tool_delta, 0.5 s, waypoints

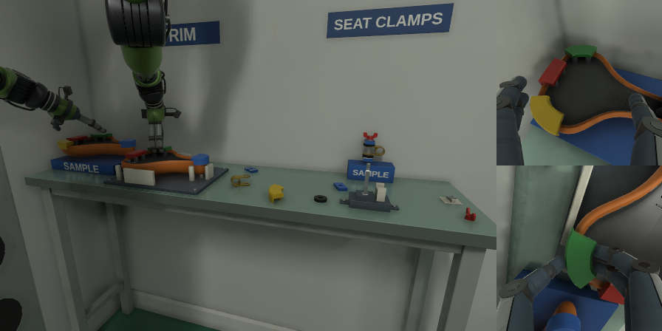R -313 209 965, 1 100 -1, 13 -2 -99, 33, tips 0 -26 146, 12 25 147, -12 24 147. L -584 140 974, -9 58 81, 99 12 3, 126, tips 0 75 145, 12 -74 147, -12 -74 147. Base. Camera 285, 0 28 96, 100 0 0

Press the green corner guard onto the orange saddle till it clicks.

R500500501500500500480t500539480i500471488m500467485 L500500499 B500500500
